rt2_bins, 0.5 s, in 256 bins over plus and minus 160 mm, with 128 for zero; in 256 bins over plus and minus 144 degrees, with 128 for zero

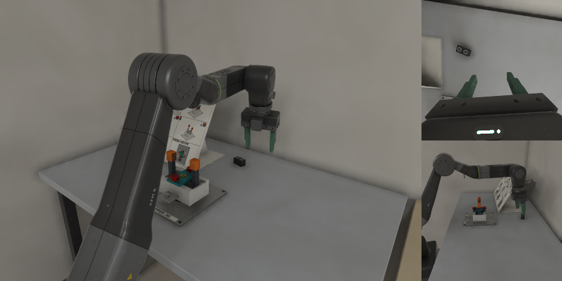R 699 -105 922, 18 0 -98, -1 -100 0, 68. Base. Camera -154 -327 1284, 84 39 -37, 42 -91 0

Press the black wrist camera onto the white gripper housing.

0 171 177 100 128 134 111 97 128 128 128
